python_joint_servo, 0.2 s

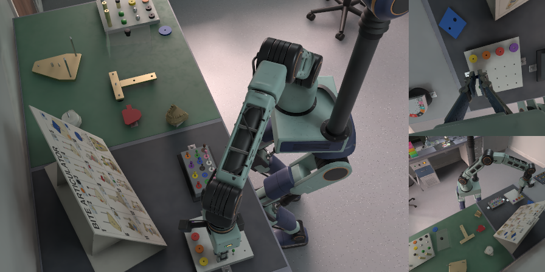R joints -61 40 5 68 -3 71 49, 294 542 55, 0 0 -100, 30 -95 0, 9. Torso joints 238. Base. Camera 325 976 1138, 0 -60 -80, -100 1 -1
arm.servo_j([-1.070, 0.705, 0.083, 1.195, -0.059, 1.238, 0.848])
arm.gripper.move(0.009)
torso.move(0.238)
base.move(0.000, 0.000, 0.000)

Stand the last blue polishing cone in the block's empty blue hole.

arm.servo_j([-1.070, 0.704, 0.083, 1.194, -0.059, 1.241, 0.848])
arm.gripper.move(0.007)
